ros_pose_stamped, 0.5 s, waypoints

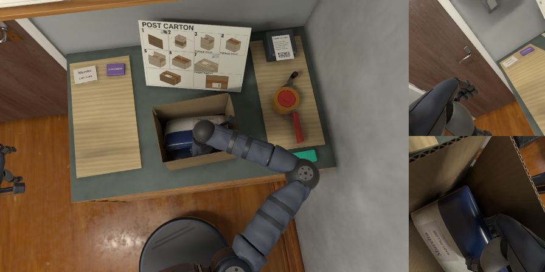R 497 -323 939, 62 12 -77, -78 2 -63, 45, tips 15 19 124, 21 79 125, 5 80 125, -13 77 122, -27 78 110. L 638 252 1092, 17 -2 -98, -97 14 -17, 78, tips 15 0 124, 21 -93 125, 4 -93 125, -12 -94 122, -27 -92 108. Base. Camera 262 -232 2034, 20 -10 -97, -44 -90 0
right_pose: {position: {x: 0.4967, y: -0.3230, z: 0.9389}, orientation: {x: -0.674, y: 0.658, z: -0.194, w: 0.275}}
right_gripper: {position: 0.0455}
right_thumb: {thumb_x: 0.0150, thumb_y: 0.0191, thumb_z: 0.1239}
right_index: {index_x: 0.0210, index_y: 0.0792, index_z: 0.1247}
right_middle: {middle_x: 0.0045, middle_y: 0.0800, middle_z: 0.1249}
right_ring: {ring_x: -0.0125, ring_y: 0.0769, ring_z: 0.1216}
right_little: {little_x: -0.0272, little_y: 0.0784, little_z: 0.1096}
left_pose: {position: {x: 0.6380, y: 0.2523, z: 1.0915}, orientation: {x: -0.651, y: 0.754, z: -0.065, w: 0.058}}
left_gripper: {position: 0.0776}
left_thumb: {thumb_x: 0.0151, thumb_y: -0.0004, thumb_z: 0.1242}
left_index: {index_x: 0.0211, index_y: -0.0929, index_z: 0.1253}
left_middle: {middle_x: 0.0037, middle_y: -0.0929, middle_z: 0.1251}
left_ring: {ring_x: -0.0124, ring_y: -0.0938, ring_z: 0.1220}
left_little: {little_x: -0.0272, little_y: -0.0917, little_z: 0.1083}
base: {forward: 0.0000, left: 0.0000, turn_left: 0.000}

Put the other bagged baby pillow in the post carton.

right_pose: {position: {x: 0.4918, y: -0.3204, z: 0.9215}, orientation: {x: -0.662, y: 0.712, z: -0.126, w: 0.198}}
right_gripper: {position: 0.0612}
right_thumb: {thumb_x: 0.0152, thumb_y: 0.0091, thumb_z: 0.1237}
right_index: {index_x: 0.0210, index_y: 0.0885, index_z: 0.1245}
right_middle: {middle_x: 0.0044, middle_y: 0.0846, middle_z: 0.1249}
right_ring: {ring_x: -0.0126, ring_y: 0.0848, ring_z: 0.1216}
right_little: {little_x: -0.0273, little_y: 0.0877, little_z: 0.1096}
left_pose: {position: {x: 0.6378, y: 0.2524, z: 1.0916}, orientation: {x: -0.651, y: 0.754, z: -0.066, w: 0.058}}
left_gripper: {position: 0.0774}
left_index: {index_x: 0.0211, index_y: -0.0931, index_z: 0.1252}
left_middle: {middle_x: 0.0038, middle_y: -0.0928, middle_z: 0.1251}
left_ring: {ring_x: -0.0123, ring_y: -0.0940, ring_z: 0.1220}
left_little: {little_x: -0.0277, little_y: -0.0941, little_z: 0.1075}
